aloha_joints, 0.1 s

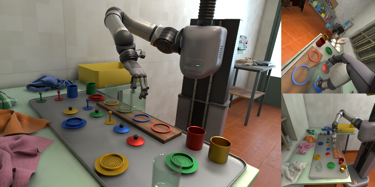R joints 135 60 39 128 -67 -34 -19, 397 -84 128, 0 0 -100, 38 92 1, 50, tips 12 8 105, 20 71 105, 5 70 105, -8 36 47. Torso joints 752. Base. Camera 910 288 327, -78 -55 -30, -59 81 6
[2.364, 1.050, 0.679, 2.238, -1.170, -0.589, -0.328, 0.62, 0.012, 0.008, 0.105, 0.020, 0.071, 0.105, 0.005, 0.070, 0.105, -0.008, 0.036, 0.047, 0.752, 0.000, 0.000, 0.000]

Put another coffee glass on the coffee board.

[2.392, 1.079, 0.600, 2.334, -1.280, -0.540, -0.260, 0.44, 0.014, 0.026, 0.103, 0.020, 0.062, 0.105, 0.005, 0.061, 0.103, -0.008, 0.036, 0.047, 0.752, 0.000, 0.000, 0.000]
